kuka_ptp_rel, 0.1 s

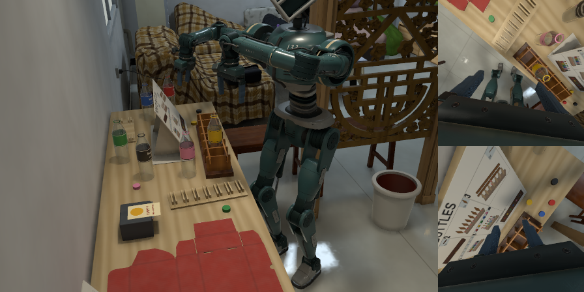R joints 96 99 -91 125 -100 97 98, 312 -466 283, 5 -20 -98, -96 -29 1, 48. L joints 105 19 -86 97 105 -97 79, 413 25 380, 0 0 -100, 0 -100 0, 110. Torso joints 470. Base. Camera 1344 1170 971, -53 -70 -48, -78 62 -4

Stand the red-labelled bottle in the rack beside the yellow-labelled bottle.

R: PTP_REL {A1 -0.78, A2 1.74, A3 0.77, A4 -2.83, A5 -0.51, A6 0.06, A7 -1.20}
L: PTP_REL {A1 0.00, A2 0.00, A3 0.00, A4 -0.05, A5 0.01, A6 -0.01, A7 -0.05}
